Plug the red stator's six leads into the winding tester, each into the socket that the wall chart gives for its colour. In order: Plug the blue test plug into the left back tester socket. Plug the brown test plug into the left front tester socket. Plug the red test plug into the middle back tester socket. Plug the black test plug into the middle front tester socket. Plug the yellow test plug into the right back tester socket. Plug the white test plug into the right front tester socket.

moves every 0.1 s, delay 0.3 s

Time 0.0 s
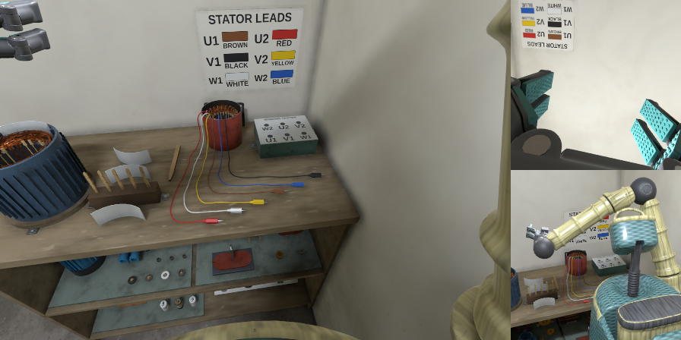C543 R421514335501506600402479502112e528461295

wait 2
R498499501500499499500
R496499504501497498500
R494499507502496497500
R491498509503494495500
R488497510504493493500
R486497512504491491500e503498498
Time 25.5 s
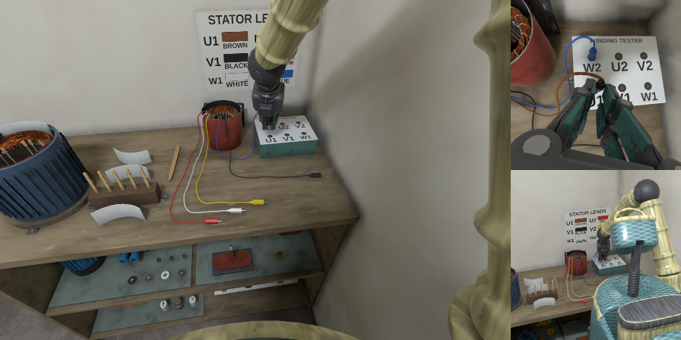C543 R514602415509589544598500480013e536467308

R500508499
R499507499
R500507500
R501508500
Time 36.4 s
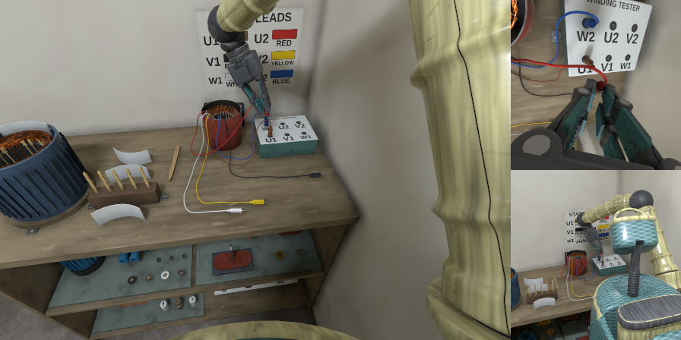C543 R510587419541591494590459484012e544483330

R515504518518505507500
R514506517517505507500
R513509516517504507500e509493492
R512512515516504508500e507494493
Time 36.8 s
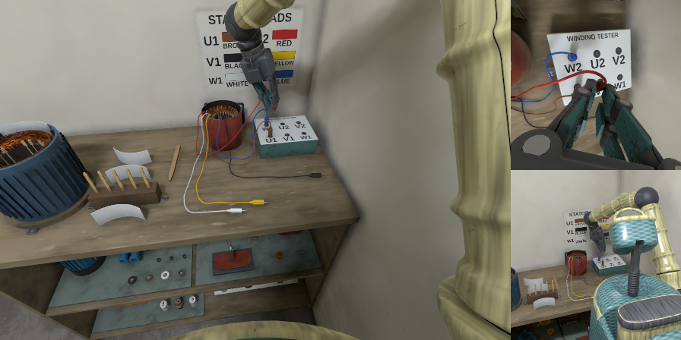C543 R516588426533594512590472468012e548479326

R512514513515503508500
R509517508511502507500
R505518504507501504500
R503511502504501502500
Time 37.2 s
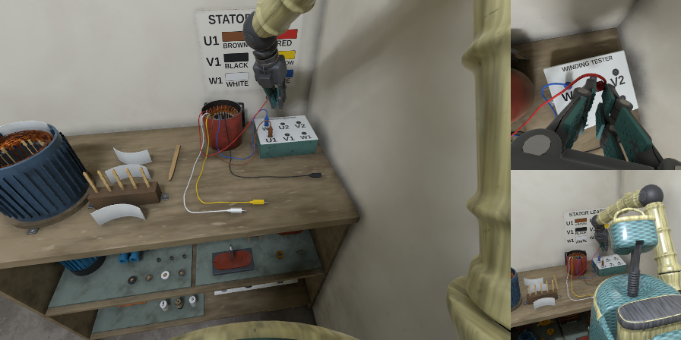C543 R522593434524591532590491457012e550476323

R500504501
hold
hold
hold
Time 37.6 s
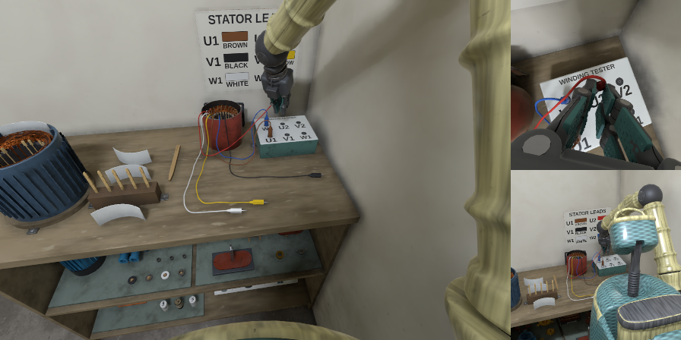C543 R524598435520589541589500455012e548476323

hold
R500506499499500497500
R501513500498500495500
R500517501498500494500
R500515500499500495500e487508508
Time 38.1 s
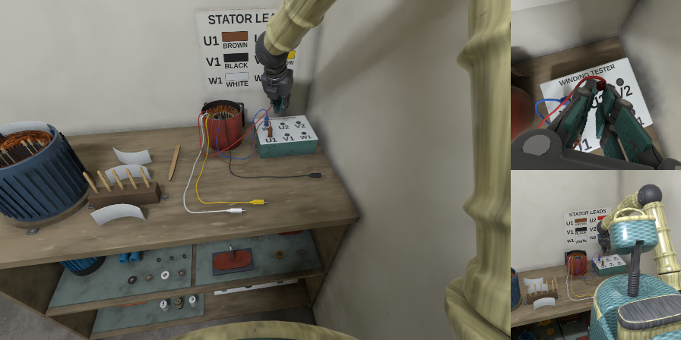C543 R524598436520589541589500455012e547477323

R500512499499500497500e492506506
R500510499e495505504
R500508500e497504503
R500507499e498503502
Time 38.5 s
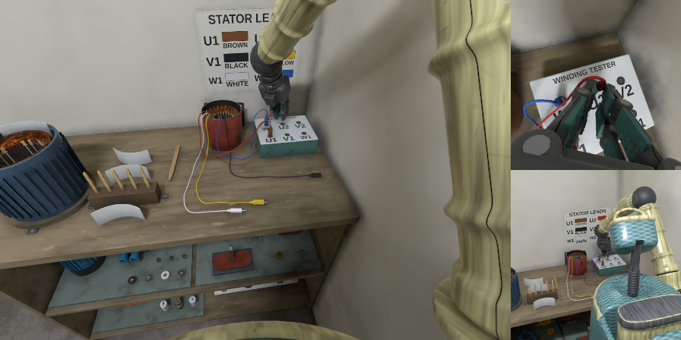C543 R525605436527588538589492455012e541480327

R500507499
R500509499
R500511500
R500512500
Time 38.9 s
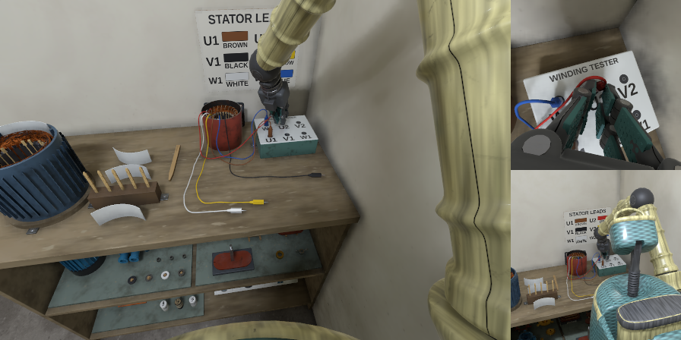C543 R525609436528588538589491455012e540481328

R500513500
R500516500
R501515500
R501511500
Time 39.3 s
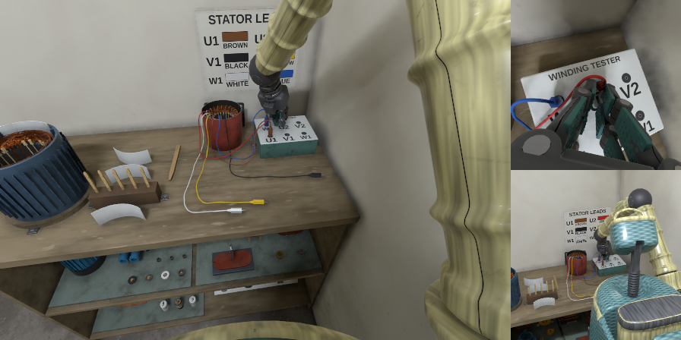C543 R524611436528587540589492455012e537482328

R501506500
R501501500
hold
hold
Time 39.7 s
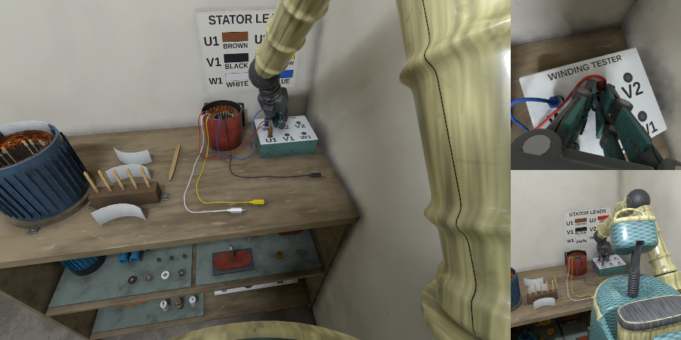C543 R524612436528587540589492455012e536482328

R500500500500500500500
hold
hold
hold
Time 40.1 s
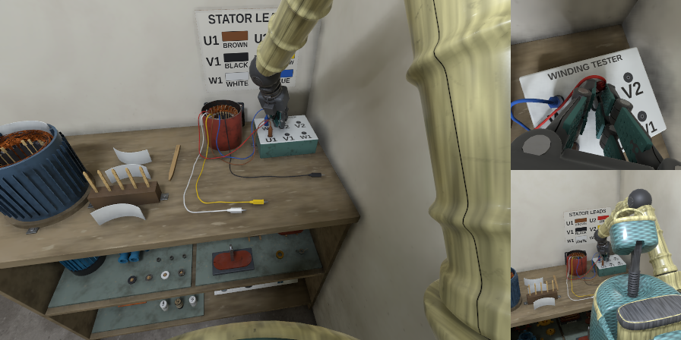C543 R524611436527588539589492456012e538482328

R500500500500500500520
hold
hold
hold
R499498499
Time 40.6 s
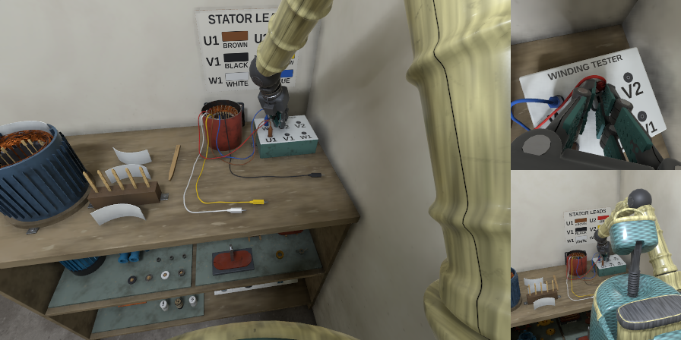C543 R525612436527588539589492456028e538482328

R498491496499500500500
R497482492499499499500
R498477487495496497500
R499478484491492495500
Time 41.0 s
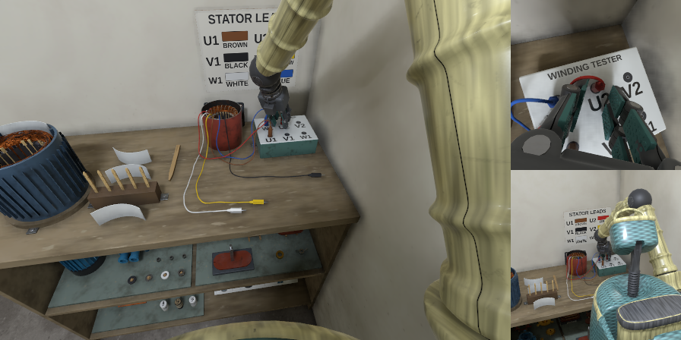C543 R524610435527588538589492456032e539481327

R501483484488489494500
R502487484487488493500
R502489483487488493500e520500501
R502491482487488493500e518501502
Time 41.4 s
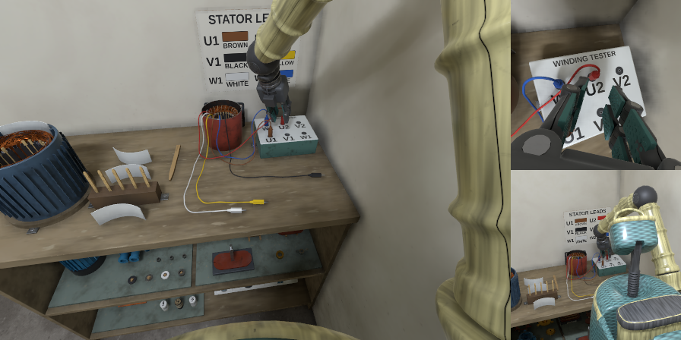C543 R524601429529590531593481467032e545477324

R503493483487488493500e513501502
R503495482487488492500e509501502
R503497482487488492500e506502503
R504498482487488493500
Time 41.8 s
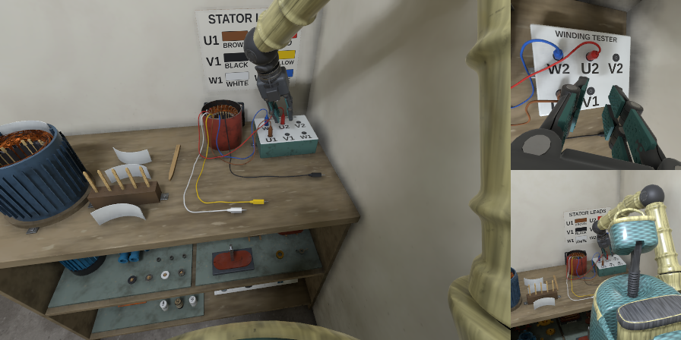C543 R525597421534592520594467489032e553477324

R505499483487488493500
R504500483487489493500
R503501483487489493500
R504502484487488492500
